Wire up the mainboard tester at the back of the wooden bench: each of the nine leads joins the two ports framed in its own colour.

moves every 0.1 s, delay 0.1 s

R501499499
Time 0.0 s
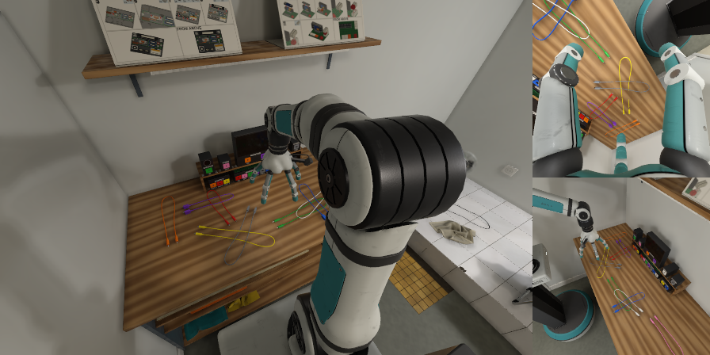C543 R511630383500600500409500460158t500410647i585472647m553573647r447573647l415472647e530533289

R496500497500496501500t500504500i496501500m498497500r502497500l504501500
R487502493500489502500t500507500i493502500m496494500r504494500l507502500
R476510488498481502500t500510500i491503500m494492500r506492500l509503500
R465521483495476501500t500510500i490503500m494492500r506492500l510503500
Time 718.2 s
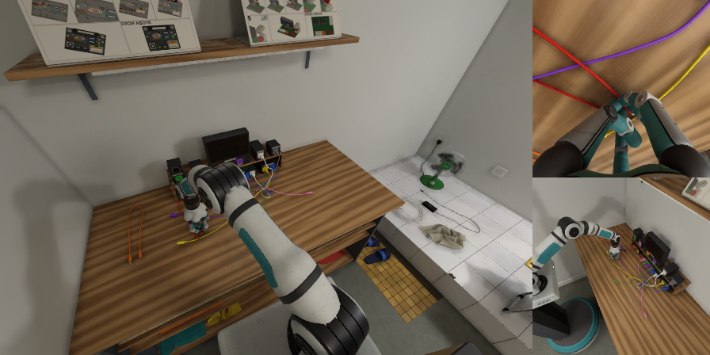C543 R422712397502600495532495405026t500528600i506499644m510513646r489515646l494498644e477587341

Ri498498502m499499501r504494501l505500501
Ri498498502m498499501r505494500l504499501
R502503499i498498500m497499500r506495498l503499500
R502502499i497499498m496500499r507497495l502500498
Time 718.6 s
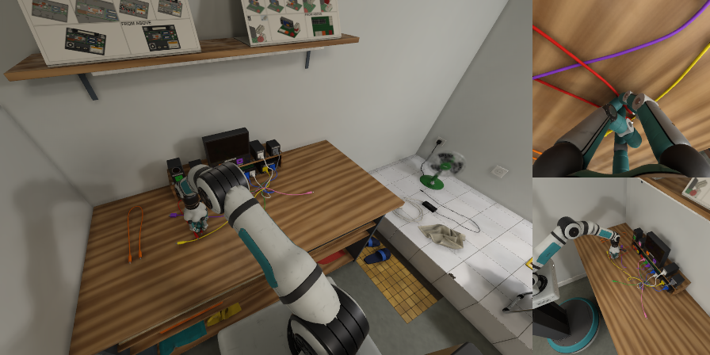C543 R420709393502600495531495405024t500528600i506498647m511513648r490512649l495498647e474585336

R502502499
R502500499
R502498499
R502497499
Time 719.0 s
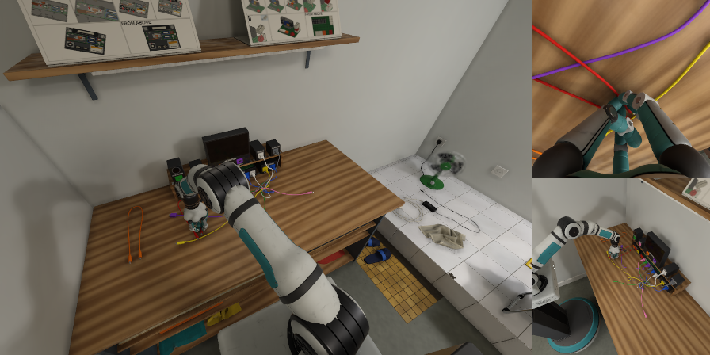C543 R422711397502600495532494405023t500528600i506497646m511512648r490511647l495497646e477587341

R502496499i500502498m498501498r500504500l498502499
R501495500m497502497r500506499l499501499
R501495500i500501499m496502496r501507499
Rm495501497
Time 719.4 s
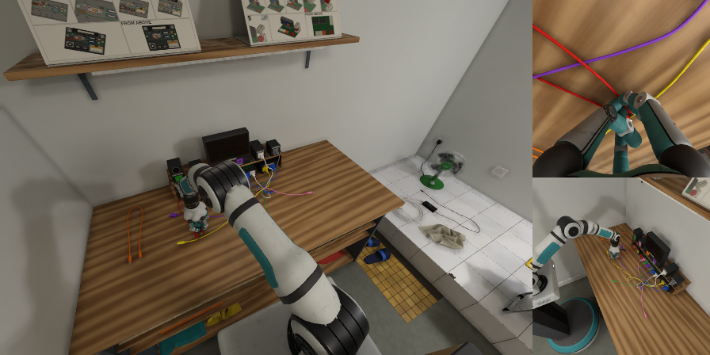C543 R423710397502600495532495405026t500528600i506498645m511514647r489513647l494498645e477586340

Rm495499498r504502499
Rm494497500r506497499l501500500
hold
hold
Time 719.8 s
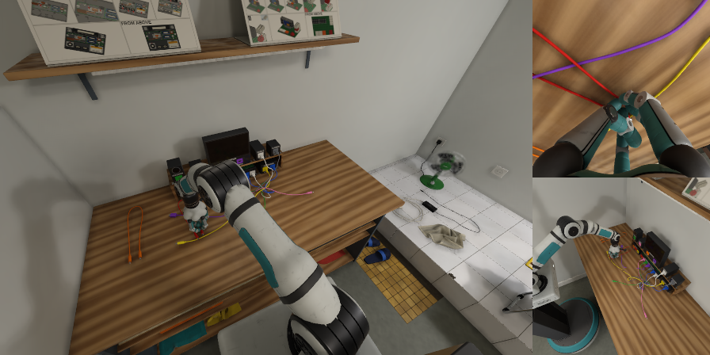C543 R423709397502600495532495405025t500528600i507498646m506514645r492517646l493498646e477585340

Rm504500501r498497500
Rr498497500
hold
hold
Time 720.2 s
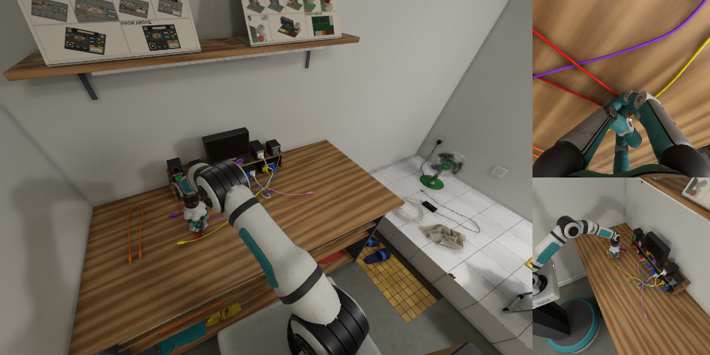C543 R423709397502600495532495405024t500528600i507498646m508513646r491514646l493498646e477585340

R501500499
R501501499
R501501499
R501501500
hold
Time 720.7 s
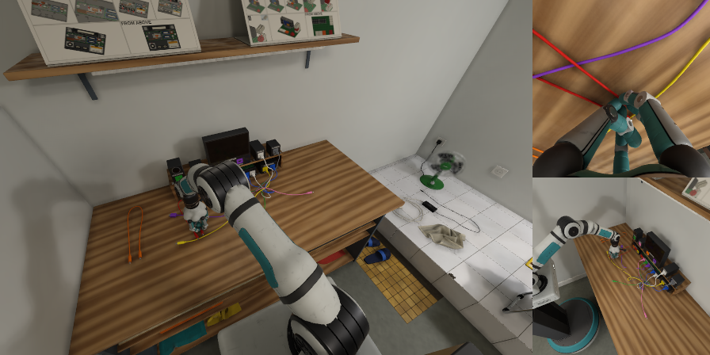C543 R422710397502600495532495405024t500528600i507498646m510513646r490513646l493498646e477586340

Rm499500501
Rm498500501
Rm497500501r502499500
Ri511496501m504508501r495508501l489496501
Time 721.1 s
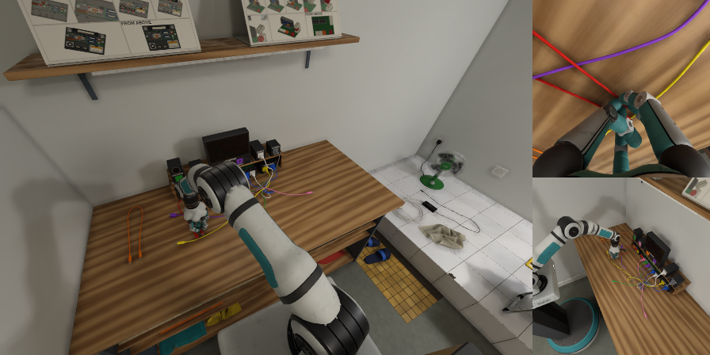C543 R422710397502600495532494405025t500528600i507498646m510513647r490513647l493498646e477586340

Rm506510499r494510499
Ri511496501r493510499l489496501
Rm505506499r496505499
Rm502501500r499501500l497499500
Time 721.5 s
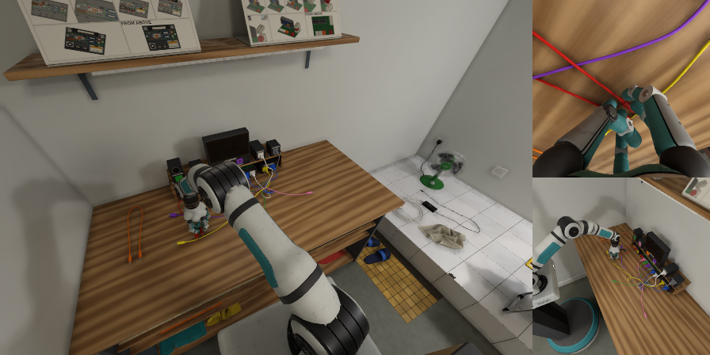C543 R422710397502600495532495405036t500528600i516495646m514521647r485521646l484495647e477586340

Rm500499500r501499501
hold
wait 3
R501495499
R501491499499500500500
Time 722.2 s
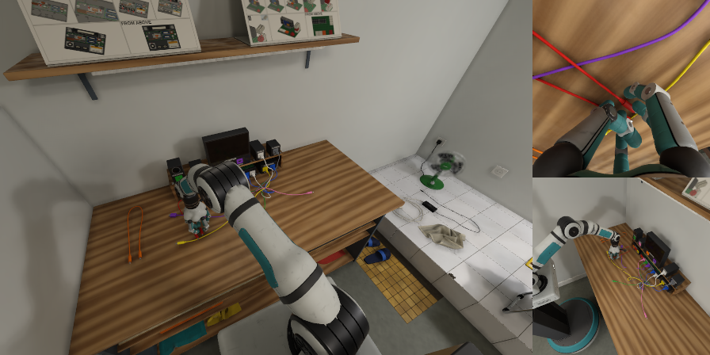C543 R422710397502600495532495405038t500528600i519494647m516521647r485522647l481494647e477586340

R501492500495500499500
R501495501490501497500
R501498501487501496500
R501498500486500496500
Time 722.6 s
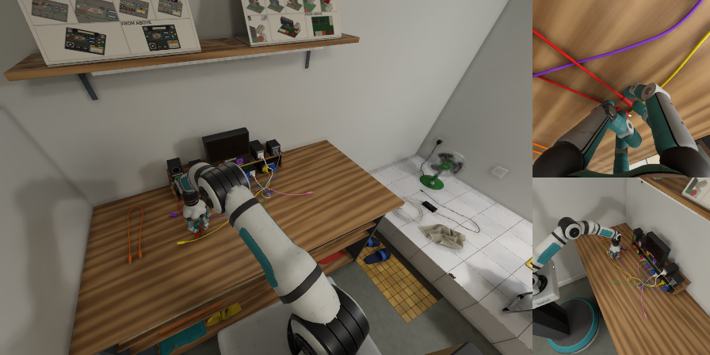C543 R422708397503599490531489406038t500528600i519494647m516521647r485522647l481494647e477589342

R501497499487500496500
R501497499488500496500
R502498499492500497500
R502499499
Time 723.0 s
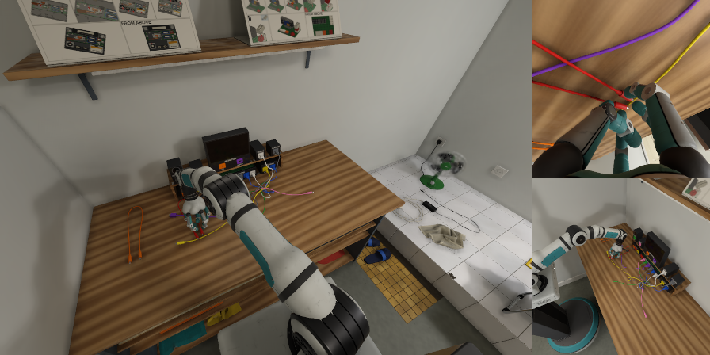C543 R422707396510594469529467410038t500528600i519494647m516521647r485522647l481494647e476602346

hold
hold
Ri512496500m499499500r501498500l488496500
R501499500i513496500l487496500
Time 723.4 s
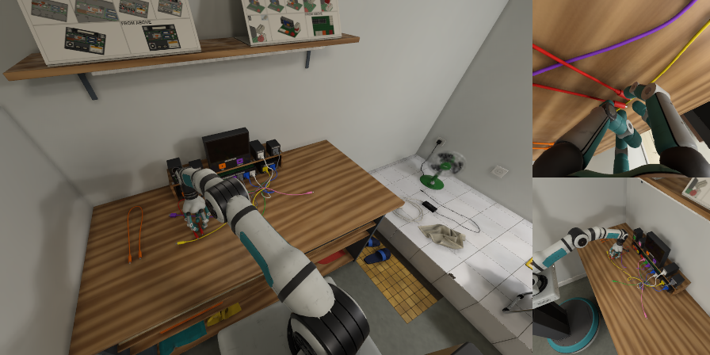C543 R423707396511593466529464411038t500528600i519494647m516521647r485522647l481494647e476605347

Ri526492506l474492506
Ri526492505m499499500l474492505
Ri526491503l474491503
Ri527491499l473491499
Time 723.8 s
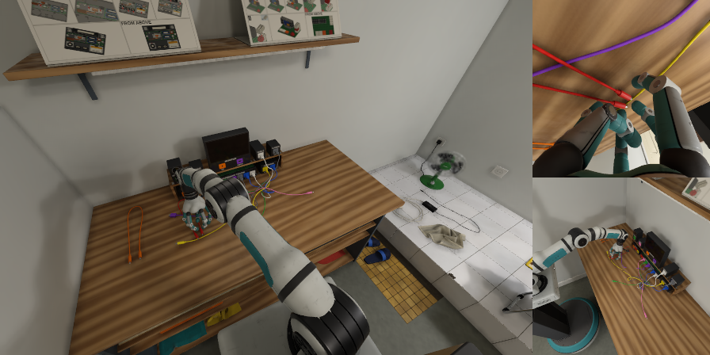C543 R423707396511593466529464411036t500528600i537488650m515520647r486520647l463488650e476605347

Ri527491497l473491497
Ri527491495l473491495
Ri527492492l474491492
Ri526492489l474492489
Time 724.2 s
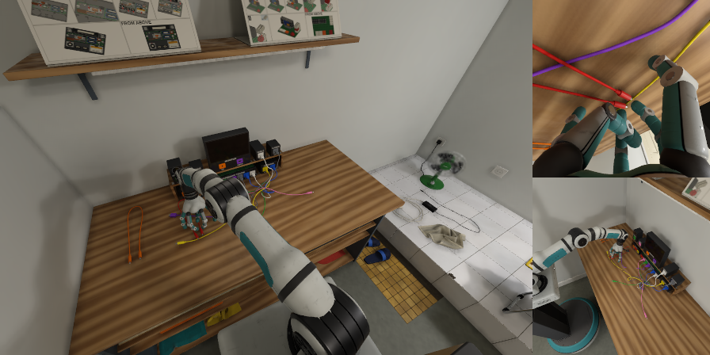C543 R423707396511593466529464411035t500528600i569477650m514520647r486520647l431478650e476605347

Ri525492487l475492487
Ri523492485l477493485
Ri505498497l496499498
Ri508497493l492497493
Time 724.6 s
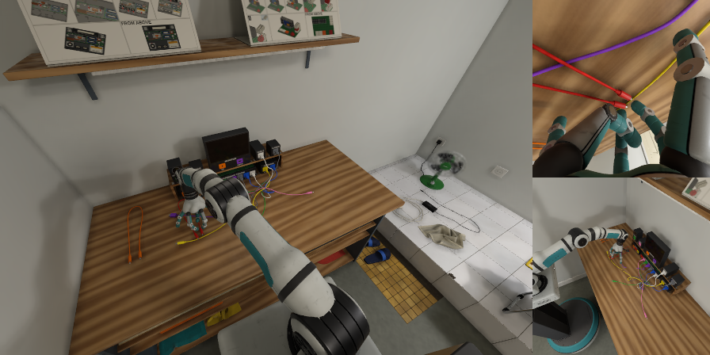C543 R423707396511593466529464411035t500528600i600468638m514520647r486520647l400468638e476605347

Rl495498495
hold
hold
hold
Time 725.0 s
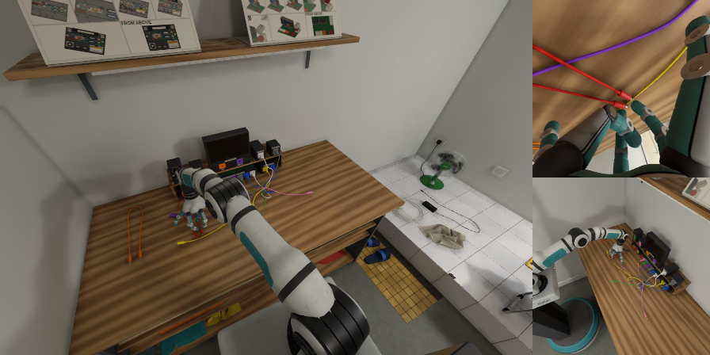C543 R423707396511593466529464411035t500528600i610464630m514520647r486520647l391464631e476605347

hold
hold
Rl497499498
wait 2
R500501499500496501500
R499503499500491501500
R499505499501489500500
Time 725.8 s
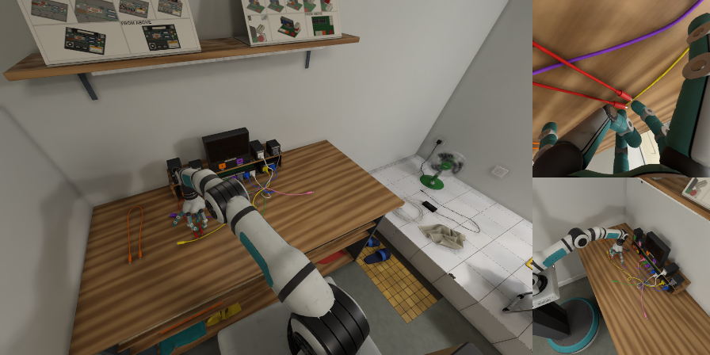C543 R422708396512593466533464413035t500528600i611464629m514520647r486520647l388463629e476606347

R499506500501490500500
R500506500
R501507499500498501500
R502506499
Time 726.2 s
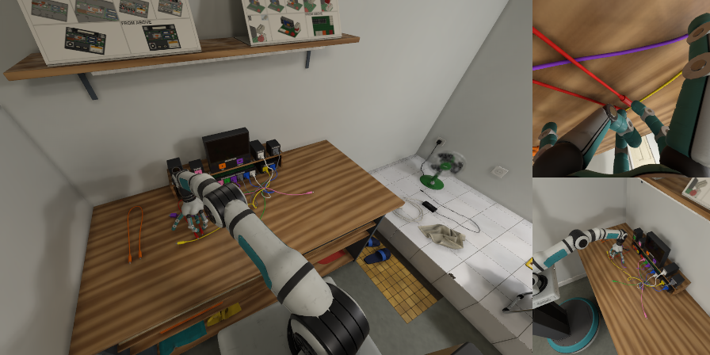C543 R422711396516594469542465416035t500528600i611464629m514520647r486520647l388463629e474610346

R502503499500500500500
R501501500
hold
hold
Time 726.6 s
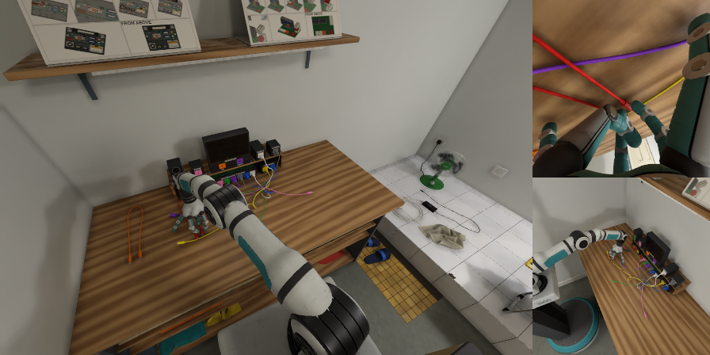C543 R422712396516594469543465417035t500528600i611464629m514520647r486520647l388463629e474611346

hold
Rm497496500r503496500
hold
Rm497496500r503496500
Rm497496500r503496500
Rm497496500r503496500
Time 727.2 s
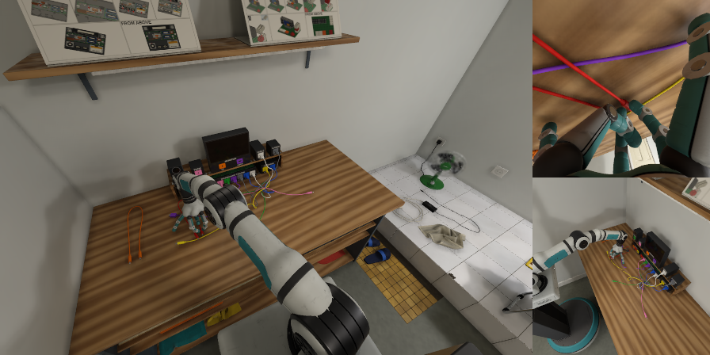C543 R422712396516594469543465417030t500528600i611464629m512517647r488517647l388463629e474612346

Rm497496500r503496500
Rm497496500r503495499
Rm496496500r504495499
Rm495496499r505494498
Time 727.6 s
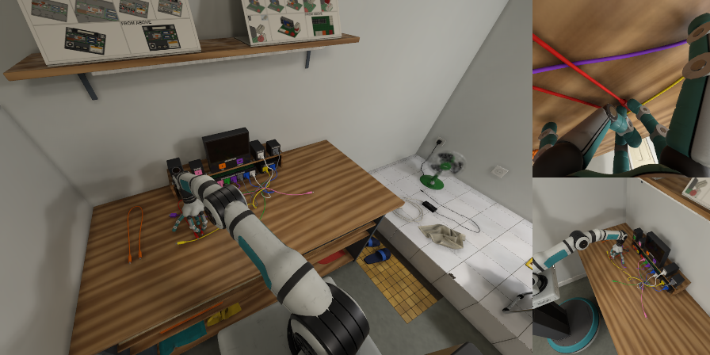C543 R422712396516594469543465417025t500528600i611464629m511514648r490513648l388463629e474611346

Rm493495497r507494496
Rm493496496r507495496
Rm493500497r507499497
hold
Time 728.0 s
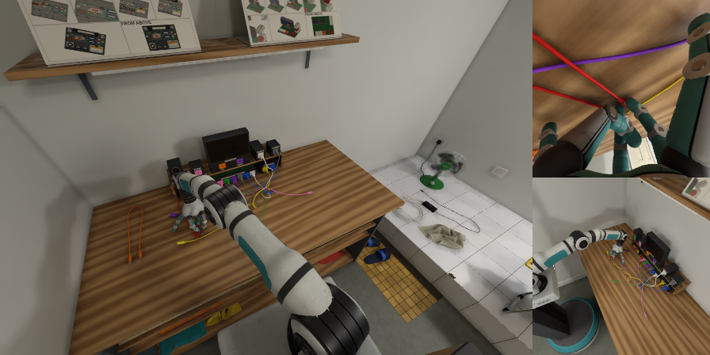C543 R422712397516594469543465417022t500528600i611464629m510510648r490510648l388463629e474612347

hold
hold
hold
hold
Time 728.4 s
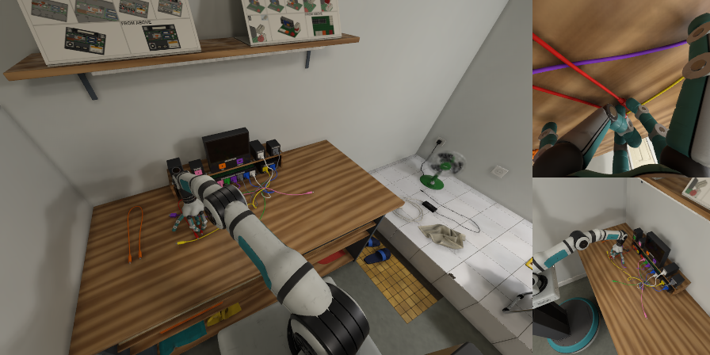C543 R422712397516594469543465417022t500528600i611464629m510511647r490511647l388463629e474612346

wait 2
R502499499
hold
R501498499
hold
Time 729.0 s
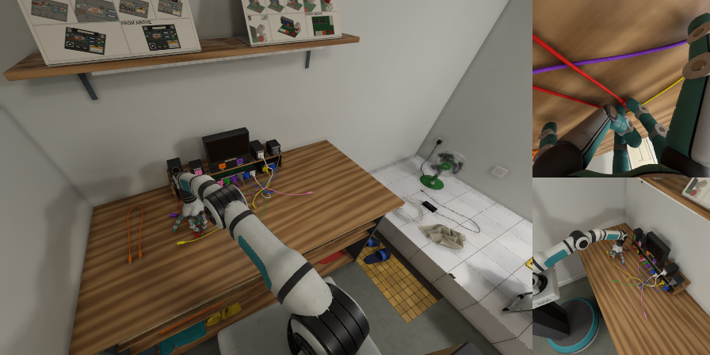C543 R422712396516594469543465417022t500528600i611464629m510511647r490511647l388463629e474611346

hold
hold
hold
R502498499
R502497499
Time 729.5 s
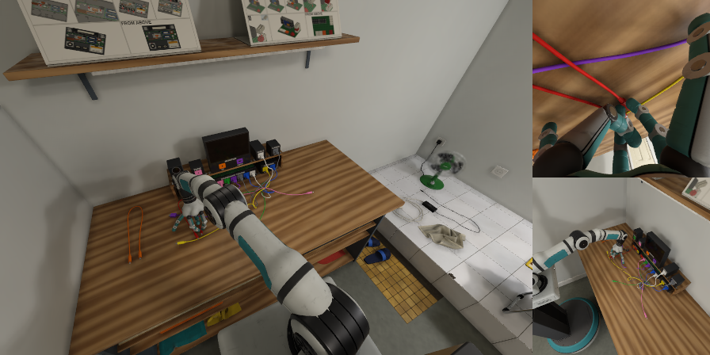C543 R422712396516594469543465417022t500528600i611464629m510511647r490511647l388463629e474611346

R501496499
R501495500
R501494499
R502493499
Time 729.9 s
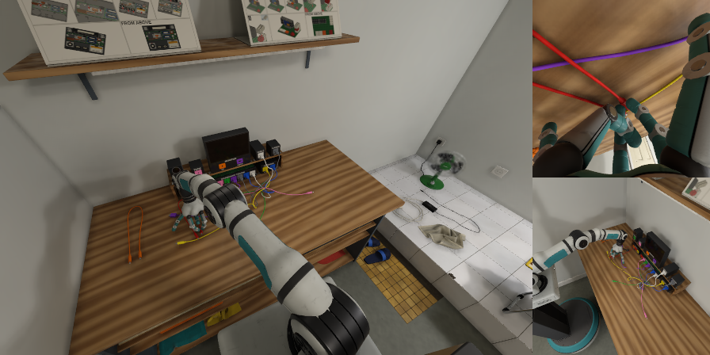C543 R422711396516594469543465417022t500528600i611464629m510511647r490511647l388463629e474610346

R502491499
R502490499
R501490499
R501491499
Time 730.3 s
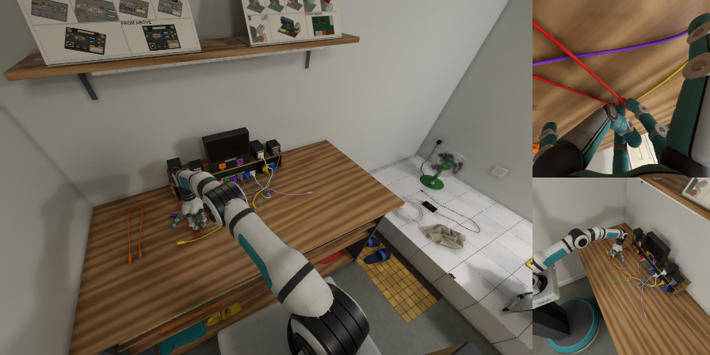C543 R422708396516594469543465417022t500528600i611464629m510511647r490511647l388463629e474607346

R501494499
hold
hold
hold
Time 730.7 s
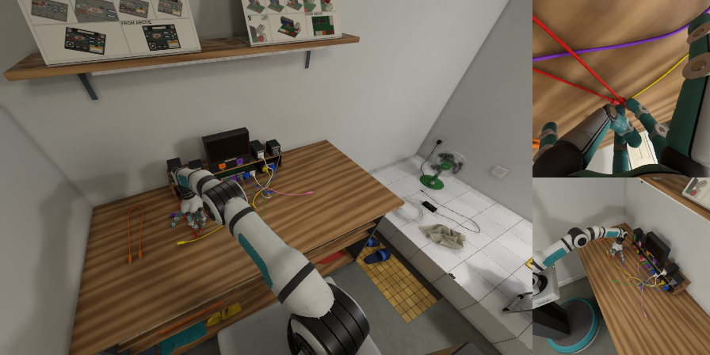C543 R422706396516594469543465417022t500528600i611464629m510511648r490511647l388463629e474606346

Ri492503507m499502499r501503499l504502504
Ri490503507l510503507
Ri490503507l510503507
Ri490503507l510503507
Ri490504507m500502500r501500500l510503507
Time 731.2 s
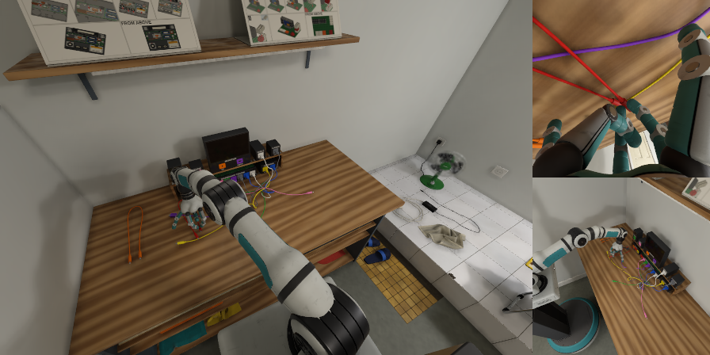C543 R422706396516594469543465417025t500528600i603466636m511513647r489513647l396466635e474606346

Ri490504506r503498500l510504506
Ri489504506m496496500r504497500l511504506
Ri489503505m496497500r504497500l511504505
Ri489503505r506496499l511503505
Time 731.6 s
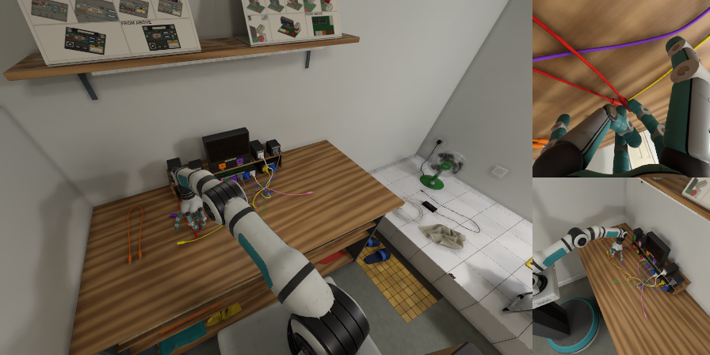C543 R422706396516594469543465417025t500528600i591471643m511514647r490512647l407470642e474606346

Ri489503504m493496497r507497497l511503504
Ri489504504m492495496r507498497l511503504
Ri489504503m490495495r505503498l511504503
Ri489504503m489497495r505507500l511504503
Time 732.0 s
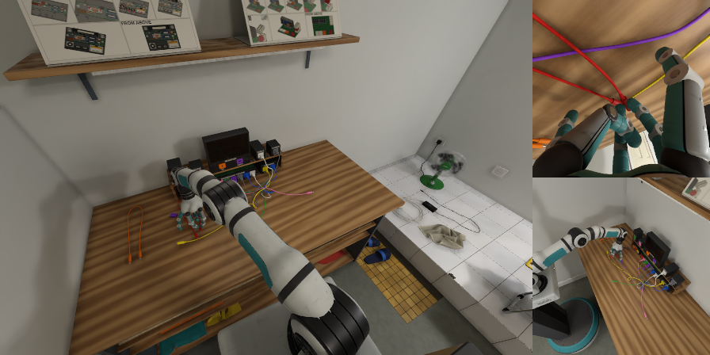C543 R422706396516594469543465417022t500528600i580474648m511512648r491510648l418473647e474606346

Ri488504502r504509500l511504502
Ri499500499m497502498r500506500l505501500
Ri488504502m502501501r500496499l511504502
Ri490503501m505502502l507502502
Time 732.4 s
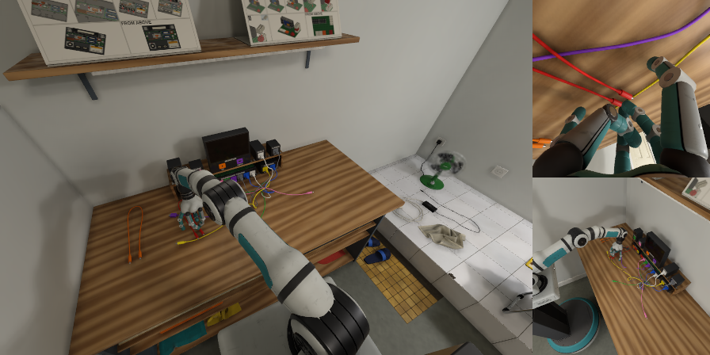C543 R422706396516594469543465417022t500528600i567478651m503509644r492518648l432478650e474606346

Ri491503502
Ri492503501r501497499l506502502
Ri492502501l507502501
Ri492503501l508503501
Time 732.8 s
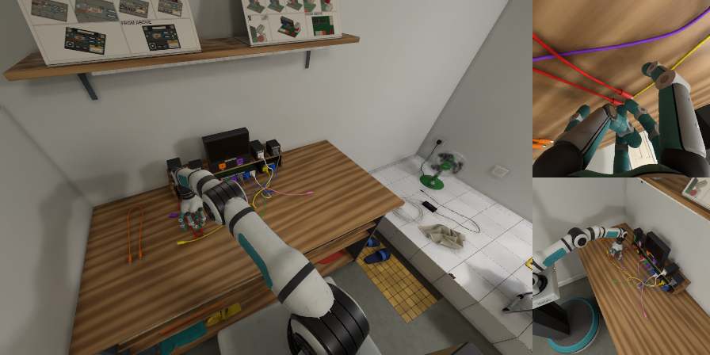C543 R422706396516594469543465417022t500528600i558481652m508511646r492513647l438480652e474606346

Ri492503501l508503501
Ri492503501l508503501
Ri492503500l508502500
Rt500500501i491503500l508502501
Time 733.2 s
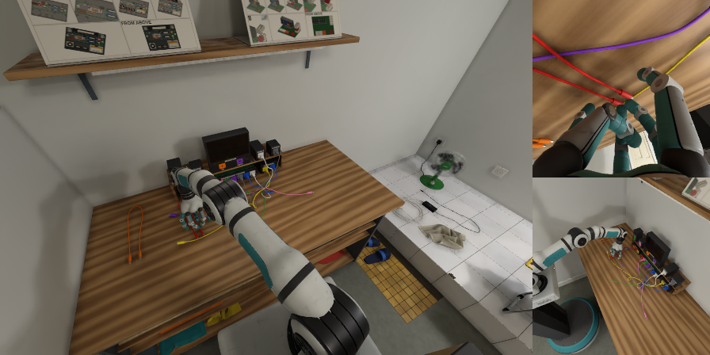C543 R422706396516594469543465417021t500528600i549484653m508511646r492512647l447483653e474606346

Ri491503499l508502500
Ri491502499l507503500
R502499498i481506497l519507498
R504500496t500500499i482506497l519506498
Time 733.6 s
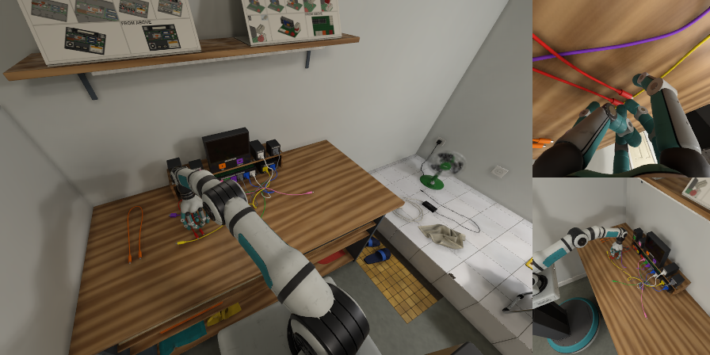C543 R422706396516594469543465417021t500528601i539487653m508511646r492512647l456485654e474606346

R504500495i482506496l519506497
R503499496i482506496l518506496
Ri484505495l518506495
Ri488504496l516505495
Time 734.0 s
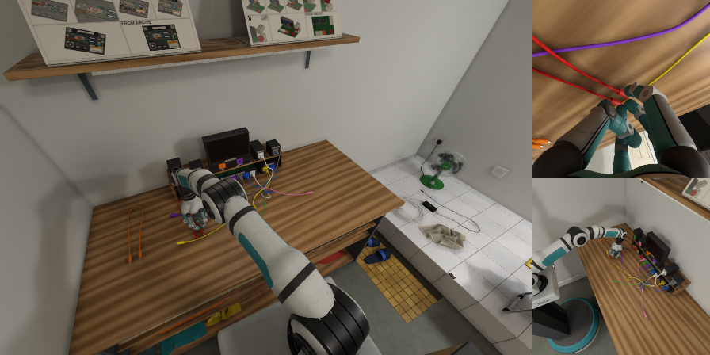C543 R423706395516594469543465417021t500528600i518494650m508511646r492512647l478493651e475604345

Rl511503496
Ri511497500m506508500r494508499l489496500
Ri511497501r494508500l489497501
Ri523493508l474492509
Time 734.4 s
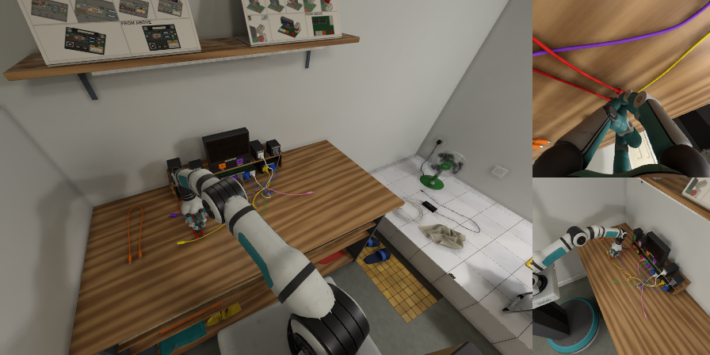C543 R423706395516594469543465417023t500528600i508497646m509513646r491513647l491497646e475604345

Ri526491508l474492508
Ri527491506l473491505
Ri528491503l472491502
Ri528491500l472491499
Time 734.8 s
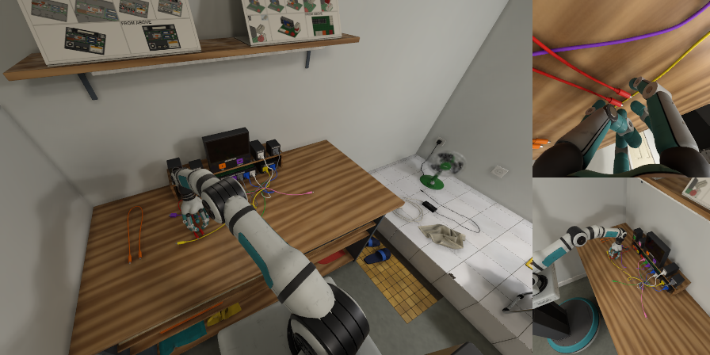C543 R423706395516594469543465417034t500528600i536488654m514519646r486520647l462488655e475604345

Ri528491497l472491497
Ri527491495l475492494
Ri525492493l476492493
Ri523492491l478493491
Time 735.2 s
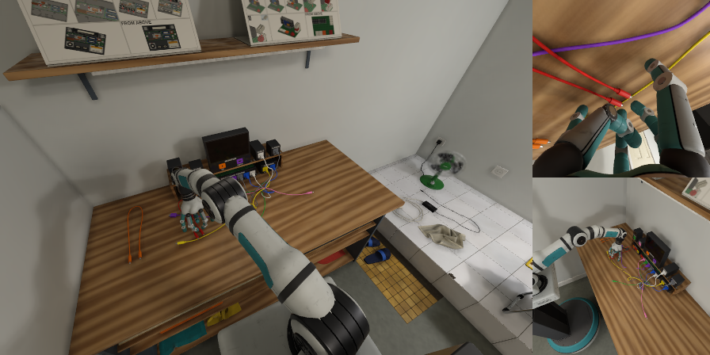C543 R423706395516594469543465417035t500528600i564479654m514519646r486520647l434478654e475604345

Ri519494490l480494490
Ri518494489l483495490
Ri511497493l490497493
Ri518494487l484495488
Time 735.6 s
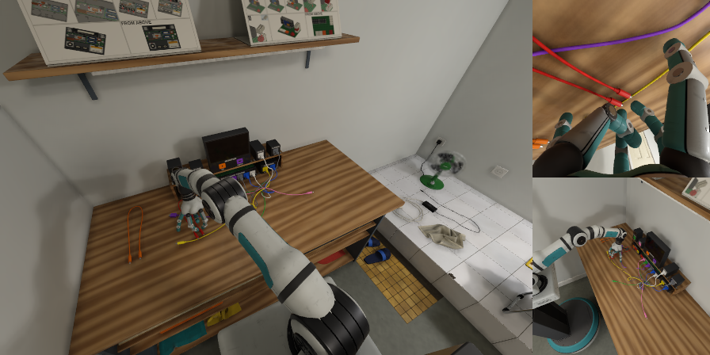C543 R423706395516594469543465417035t500528600i591470644m514519646r486520647l408470644e475604345

Ri514495489l486495489
hold
hold
hold
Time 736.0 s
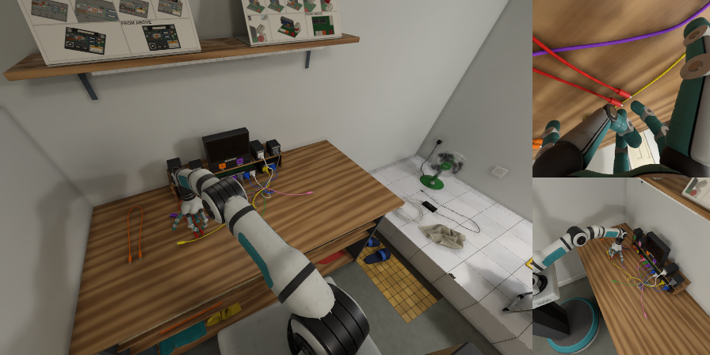C543 R423706395516594469543465417035t500528600i610464631m514519646r486520647l390464631e475604345

hold
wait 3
R499506501501497500500
R497513503501494500500
R498514502501495500500
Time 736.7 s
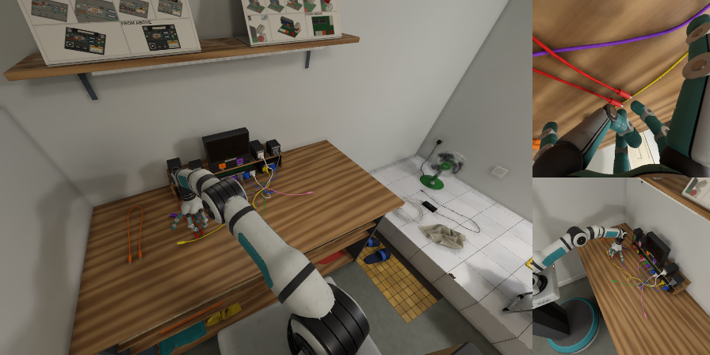C543 R423706395516594469543465417035t500528600i610464630m514519646r486520647l389464630e474605345

R500509500
R501505499
R502503499
R502502500
